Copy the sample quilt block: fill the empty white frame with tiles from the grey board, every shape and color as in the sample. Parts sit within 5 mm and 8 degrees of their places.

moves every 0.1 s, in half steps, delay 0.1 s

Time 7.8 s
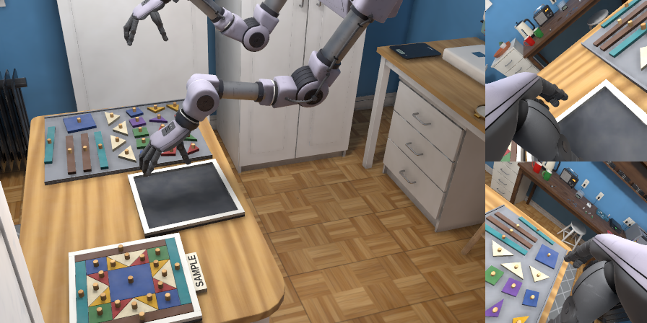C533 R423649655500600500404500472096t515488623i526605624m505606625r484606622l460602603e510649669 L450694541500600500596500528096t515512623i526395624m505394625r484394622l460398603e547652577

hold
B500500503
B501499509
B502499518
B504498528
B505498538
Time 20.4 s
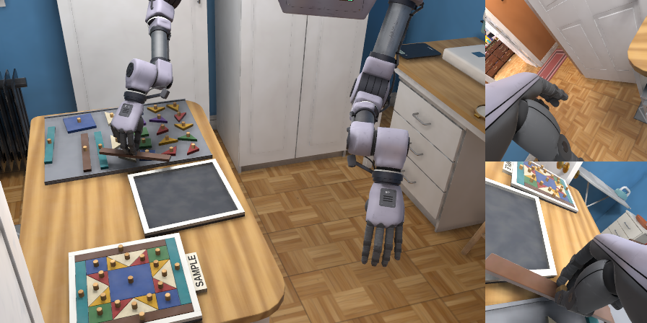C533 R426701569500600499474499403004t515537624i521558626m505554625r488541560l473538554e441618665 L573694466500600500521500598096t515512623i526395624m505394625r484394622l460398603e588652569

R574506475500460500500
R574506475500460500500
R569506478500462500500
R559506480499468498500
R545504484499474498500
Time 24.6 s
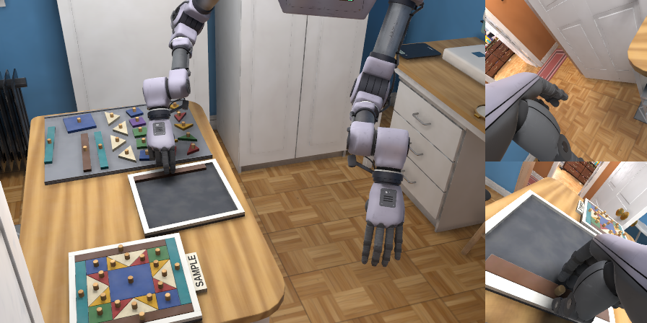C533 R448709562502600496517496402024t515527625i522566626m505566625r489540565l473538559e455635663 L573694466500600500522500598096t515512623i526395624m505394625r484394622l460398603e588652569

R481478502500504500500
R460488503500510500500
R434494504500518500500
R417496505500524500500
R402496507502528499500
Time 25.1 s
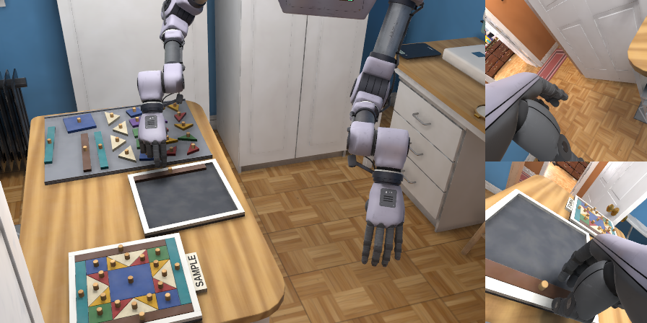C533 R438705562502600496508496400024t515527625i522566626m505566625r489540566l473538559e445626662 L573694466500600500522500598096t515512623i526395624m505394625r484394622l460398603e588652569

R394494508502530499500
R390492508500530500500
R389494511501530502500
R393496511503532501500
R400496512502532499500
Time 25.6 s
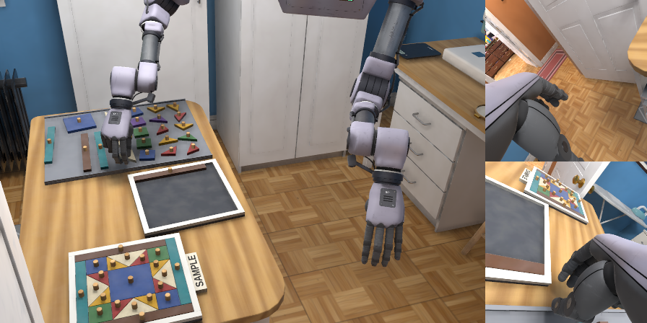C533 R411703565502600497482497402024t515527625i522566626m505566625r489540566l473538559e435616657 L573694466500600500522500598096t515512623i526395624m505394625r484394622l460398603e588652569

R405496512500532500500
R406496516501530502500
R413498517501530502500
R414498519503532501500
R424500521503532501500
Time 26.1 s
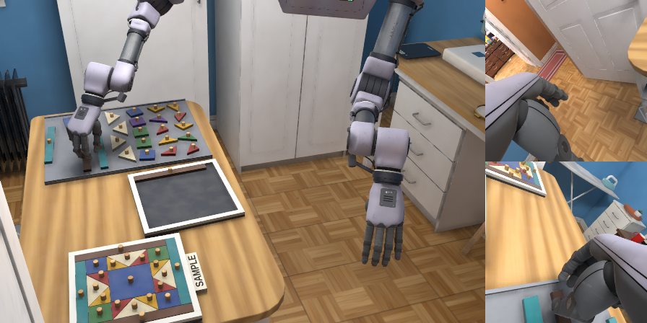C533 R387702568502600497455498410024t515527625i522566626m505566625r489540566l473538559e433615652 L573694466500600500522500598096t515512623i526395624m505394625r484394622l460398603e588652569

R425500523501532502500
R433502526501532502500
R437504526503530501500
R442504528503532501500
R448504530501532502500
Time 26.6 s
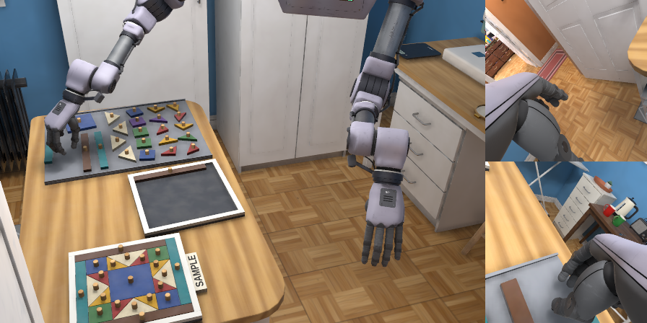C533 R369702574501600498432500426024t515527625i522566626m505566625r489540566l473538559e433619648 L573694466500600500521500598096t515512623i526395624m505394625r484394622l460398603e588652569

R454504534501532502500
R457506537501530502500
R462504537503530501500
R465506540503532501500
R469506538501532502500
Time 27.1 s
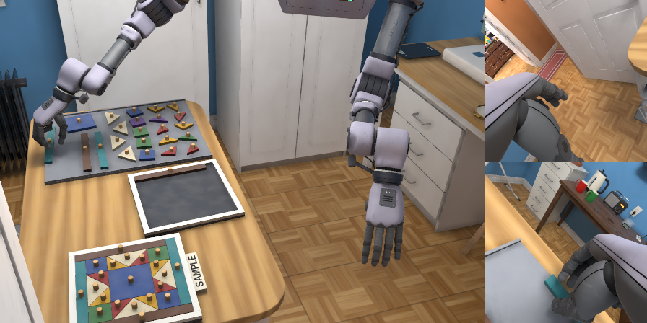C533 R358703582501600499416500445024t515527625i522566626m505566625r489540566l473538559e434621646 L573694466500600500522500598096t515512623i526395624m505394625r484394622l460398603e588652569

R472508541500532500500
R478508543500532500500
R478508543503530501500
R481508540503528501500
R483506536501526502500
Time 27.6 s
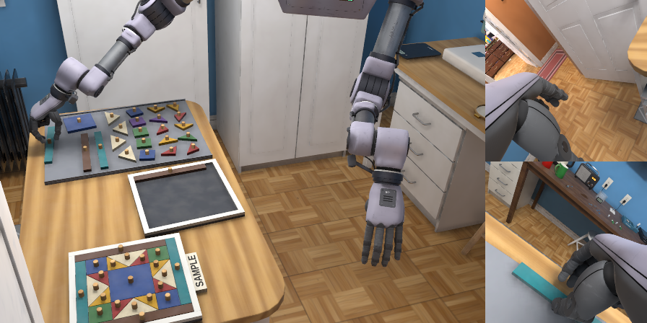C533 R351705594500600500404500473024t515527625i522566626m505566625r489540566l473538559e435623645 L573694466500600500522500598096t515512623i526395624m505394625r484394622l460398603e588652569

R489506529501520502500
R494506520500514500500
R496502511500508500500
hold
hold
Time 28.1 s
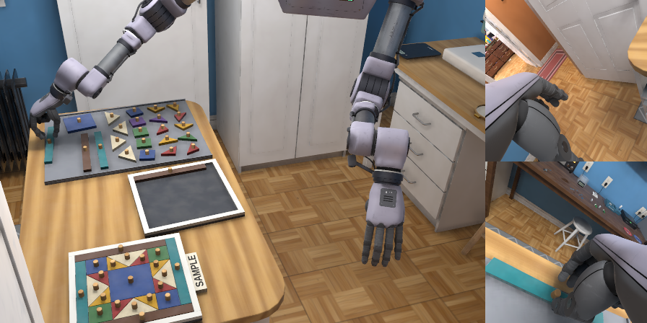C533 R348706599500600499401500487024t515527625i522566626m505566625r489540566l473538559e435624645 L573694466500600500521500598096t515512623i526395624m505394625r484394622l460398603e588652569

hold
R500516500t500503500i500497500m500498500
R500528500502498499500t500507500i499493500m500495500
R504530498m500495500
R502518499t500506499i499493499m500495500
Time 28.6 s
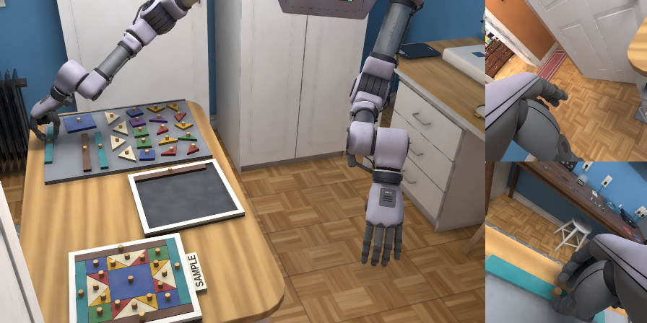C533 R348709599500600500401500487018t515530625i522563626m505564625r489540566l473538559e437627642 L573694466500600500521500598096t515512623i526395624m505394625r484394622l460398603e588652569

Rt500506499i499493499m500495500
R500502500t500505500i499494500m500495500
Rt500499500i500500499m500495500
Ri500501499m500495500
Rt501505499i500496499m500499499
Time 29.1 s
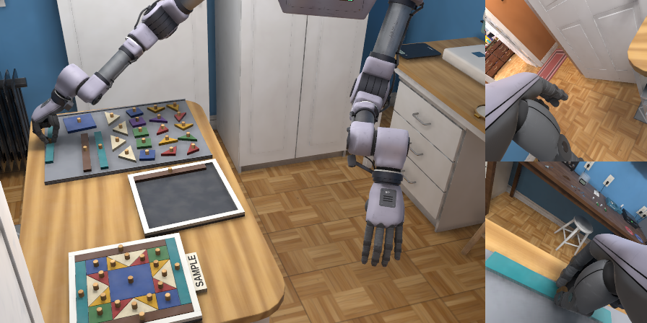C533 R348711599500600500401500486006t515535625i521556626m505556626r489540566l473538559e438628640 L573694466500600500521500598096t515512623i526395624m505394625r484394622l460398603e588652569

Rt501509498i499494500m500500499r500500499l500500499
Rr500500497l500500498
Rt500507498m500499499l500500497
Rr500500497
Rr500501498l500501498
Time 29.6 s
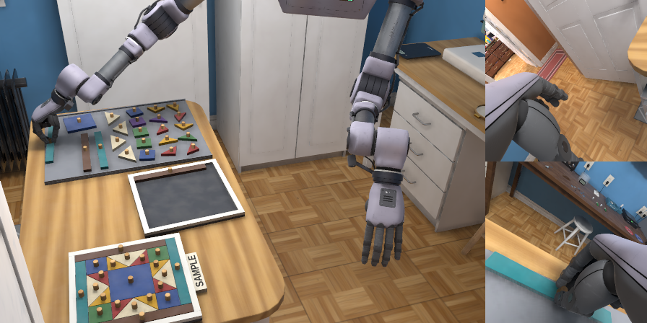C533 R348711599500600500401500486005t514536625i521555627m505556625r489540563l473538557e438628640 L573694466500600500521500598096t515512623i526395624m505394625r484394622l460398603e588652569

hold
R500500500
R498490501i500495498r500500499l500500499
R498478501
R498458501
R501448497t502507498
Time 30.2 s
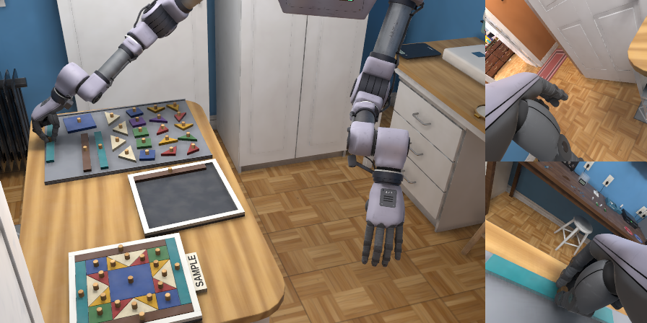C533 R348709599500600501401500486005t514536625i521555626m505556625r488541560l473538555e437627642 L573694466500600500522500598096t515512623i526395624m505394625r484394622l460398603e588652569

R513460490
R529484476
R548496461
R560496449
R570494437500498500500
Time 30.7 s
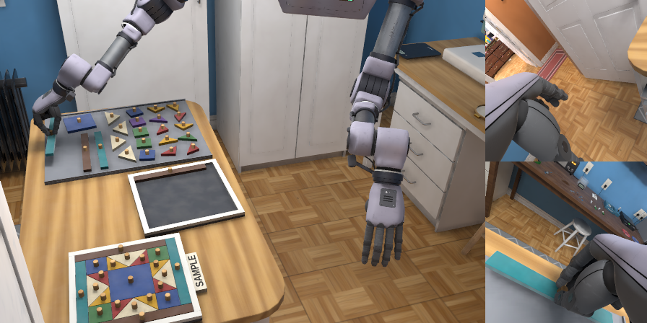C533 R355702594500600500401500486005t515536625i521556626m505556625r488541560l473538555e434619650 L573694466500600500521500598096t515512623i526395624m505394625r484394622l460398603e588652569

R575496433500496500500
R581496431
R582496430497498499500
R581496431497498499500
R580498429499496498500
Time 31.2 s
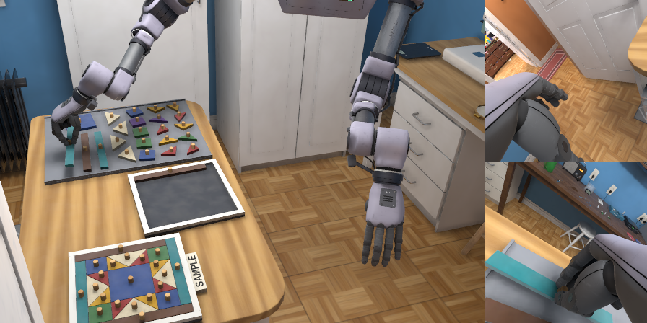C533 R375700577499600500401499484005t515536625i521556626m505556625r488541560l473538555e440627649 L573694466500600500521500598096t515512623i526395624m505394625r484394622l460398603e588652569

R582500428
R583500427
R581502431500498500500
R581502431500496500500
R582504430
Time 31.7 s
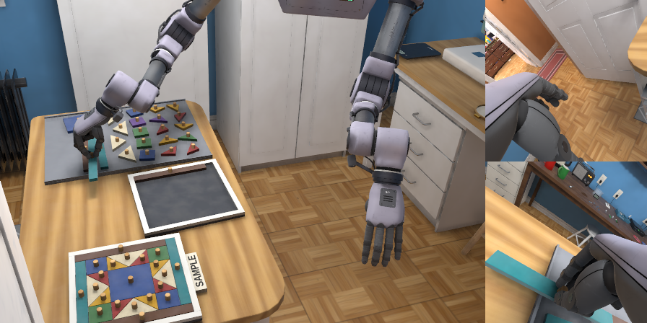C533 R395700561500600500402500483005t515536625i521556626m505556625r488541560l473538555e451642641 L573694466500600500521500598096t515512623i526395624m505394625r484394622l460398603e588652569

R581504431500498500500t500506499i500494498m500499500
R582506430500498500500
R582506430500496500500
R581508431
R581508431
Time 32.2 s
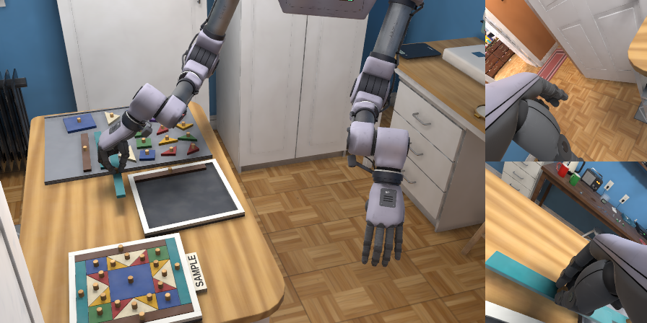C533 R416701543499600500402499480005t514536625i521555626m505556625r488541560l473538555e472655625 L573694466500600500521500598096t515512623i526395624m505394625r484394622l460398603e588652569

R576508435498498501500
R567506444
R550506455500498500500
R537506466
R519516483
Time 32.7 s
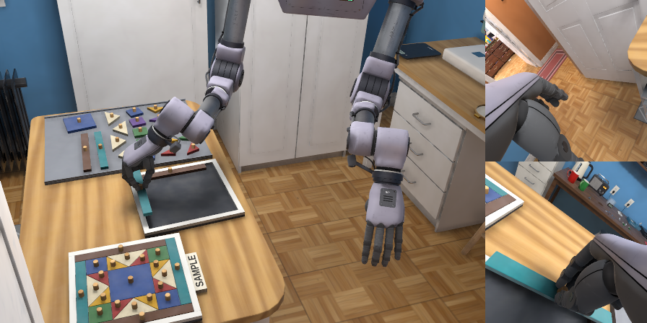C533 R435703527499600499402499478005t514536625i521555626m505556626r488541560l473538555e491659608 L573694466500600500521500598096t515512623i526395624m505394625r484394622l460398603e588652569

R506526495
R501520502
R501508502t502506498m500498499
hold
hold
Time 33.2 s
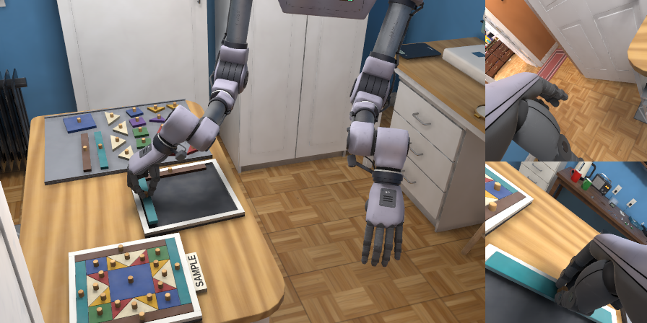C533 R437707526499600499402499478005t514536625i521555626m505556625r488541560l473538555e492659608 L573694466500600500522500598096t515512623i526395624m505394625r484394622l460398603e588652569

R500500496506498504500
R500502491510496508500
R500506491509496505500
R499510498
R498512501
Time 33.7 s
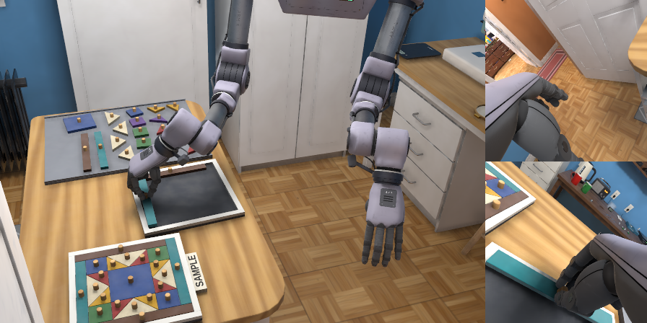C533 R437708525496600505403497476005t515536625i521555626m505556625r488541560l473538555e493659605 L573694466500600500521500598096t515512623i526395624m505394625r484394622l460398603e588652569

R500512500
R501508497
R498502496
R498500495
hold
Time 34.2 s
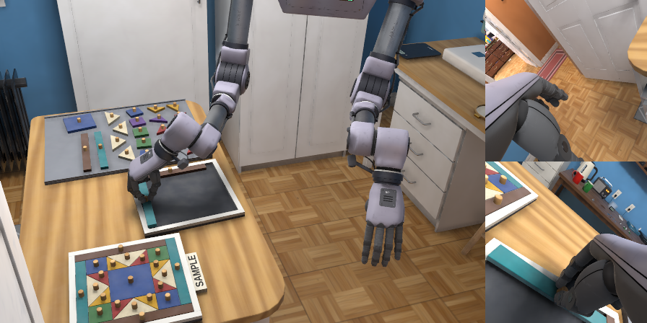C533 R436710524496600504403497476005t515536625i521555626m505556625r488541560l473538555e493659604 L573694466500600500521500598096t515512623i526395624m505394625r484394622l460398603e588652569

R499502498497500499500
R498504501493500499500
R497506503493500499500
R499508503493500499500
R499508503
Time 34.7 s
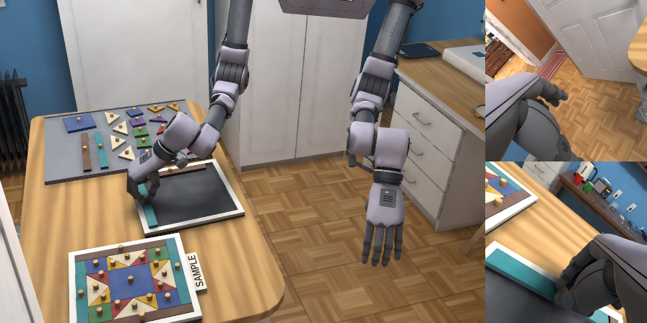C533 R436710524497600501403497476005t515535625i521554626m505556625r488541560l473538555e493659605 L573694466500600500521500598096t515512623i526395624m505394625r484394622l460398603e588652569

R499508503
hold
hold
R501502502
R501494502
R499486503
